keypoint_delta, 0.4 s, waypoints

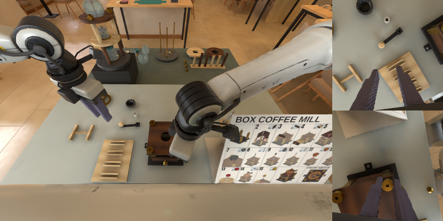R 54 416 127, 0 100 0, -40 0 -91, 22. L -232 359 236, 0 100 0, 91 0 -41, 38. Base. Head 0 54. Camera 538, 0 81 58, 100 0 0

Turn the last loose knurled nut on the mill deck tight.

R500500502500500466496500533 L500500500 B500500500
